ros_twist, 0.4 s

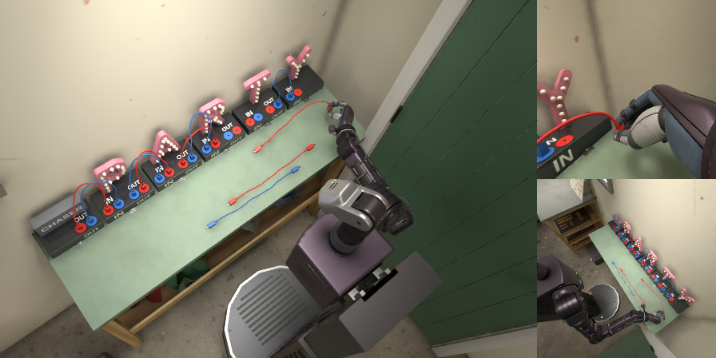R 461 -458 937, 85 -3 -53, 17 -93 32, 7, tips 12 27 105, 19 46 105, 5 48 106, -9 36 47, -18 35 42. Base. Camera -19 394 2285, 26 -34 -90, -62 -78 11

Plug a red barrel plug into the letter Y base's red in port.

twist: {linear: {x: 0.000, y: 0.000, z: 0.000}, angular: {x: 0.00, y: 0.00, z: 0.00}}
gripper: {position: 0.000}
thumb: {thumb_x: 0.000, thumb_y: 0.000, thumb_z: 0.000}
index: {index_x: 0.000, index_y: 0.000, index_z: 0.000}
middle: {middle_x: 0.000, middle_y: 0.000, middle_z: 0.000}
ring: {ring_x: 0.000, ring_y: 0.000, ring_z: 0.000}
little: {little_x: 0.000, little_y: 0.000, little_z: 0.000}
cmd_vel: {linear: {x: 0.000, y: -0.042}, angular: {z: 0.000}}
